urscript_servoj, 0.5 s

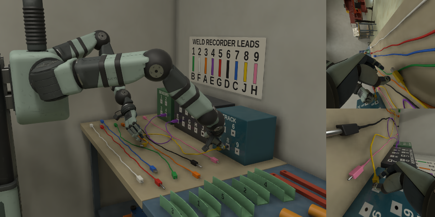R joints 106 29 9 69 -36 -17 -115, 648 -244 48, 65 0 -76, 0 100 0, 4, tips 12 27 104, 13 50 105, 6 38 54, -8 36 48. L joints 116 15 24 116 -22 -1 -140, 416 -12 47, 50 -34 -80, 58 82 1, 13, tips 13 -21 105, 13 -57 106, 5 -37 63, -9 -34 55. Torso joints 764. Base. Camera -28 -1122 466, 43 87 -24, 90 -44 0
servoj([1.8567, 0.5018, 0.1564, 1.2080, -0.6287, -0.3021, -2.0067]) # right
rq_move(242) # right
set_thumb([0.012, 0.027, 0.104]) # right
set_index([0.013, 0.050, 0.105]) # right
set_middle([0.006, 0.038, 0.054]) # right
set_ring([-0.008, 0.036, 0.048]) # right
servoj([2.0241, 0.2637, 0.4133, 2.0249, -0.3921, -0.0211, -2.4512]) # left
rq_move(213) # left
set_thumb([0.013, -0.021, 0.105]) # left
set_index([0.013, -0.057, 0.106]) # left
set_middle([0.005, -0.037, 0.063]) # left
set_ring([-0.009, -0.034, 0.055]) # left
set_torso([0.764])
set_base([0.000, 0.000, 0.0000])

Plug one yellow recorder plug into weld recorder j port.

rq_move(255) # right
set_thumb([0.013, 0.034, 0.102]) # right
set_index([0.014, 0.043, 0.103]) # right
set_middle([0.006, 0.037, 0.054]) # right
servoj([1.9995, 0.2022, 0.3790, 1.7894, -0.4481, -0.4762, -2.5746]) # left
rq_move(212) # left
set_index([0.013, -0.058, 0.106]) # left
set_middle([0.005, -0.036, 0.062]) # left
set_base([0.000, 0.000, -0.0001])
